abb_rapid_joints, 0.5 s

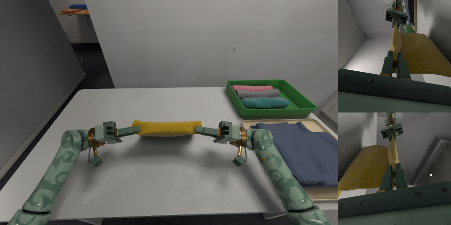R joints 21 25 -11 102 136 -78 12, 479 -102 148, 16 99 7, -41 0 91, 8. L joints 20 24 -8 102 136 -80 13, 481 112 148, 17 -98 7, 43 1 -90, 9. Torso joints 237. Base. Head 0 45. Camera 192 0 523, 71 0 -71, 0 -100 0
T_ROB_R: MoveAbsJ [20.8,24.9,-10.6,102.1,136.3,-77.8,12.2], vmax, fine, tool0;
T_ROB_R: g_MoveTo 7.8;
T_ROB_L: MoveAbsJ [20.0,23.8,-7.7,102.0,136.0,-79.9,12.6], vmax, fine, tool0;
T_ROB_L: g_MoveTo 9.5;
Set_torso [236.8];
Set_base [0.0,0.0,0.0];
Set_head [-0.1,44.9];

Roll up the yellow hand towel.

T_ROB_R: MoveAbsJ [21.9,20.0,-7.1,98.4,138.8,-86.0,-5.5], vmax, fine, tool0;
T_ROB_R: g_MoveTo 5.9;
T_ROB_L: MoveAbsJ [21.2,19.3,-4.6,98.2,138.9,-87.8,-5.7], vmax, fine, tool0;
T_ROB_L: g_MoveTo 5.8;
Set_base [0.0,-0.1,0.0];
Set_head [-0.3,44.9];
